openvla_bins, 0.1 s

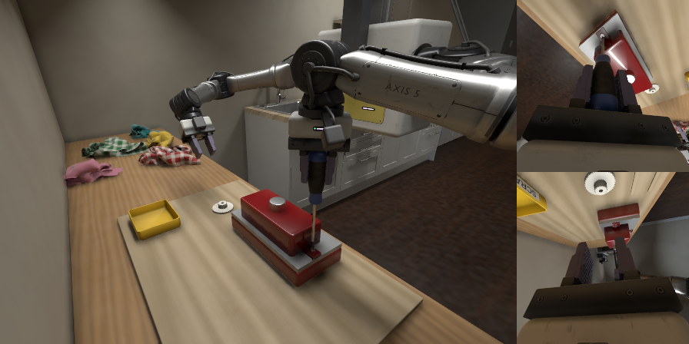R -160 -62 792, 40 89 -21, 82 -25 51, 34. L 102 3 459, 3 92 40, -97 -6 23, 29. Base. Camera 427, -3 -92 -40

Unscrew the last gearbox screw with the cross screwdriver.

128 128 128 128 128 128 92 128 129 128 129 169 146 1 128 128 128
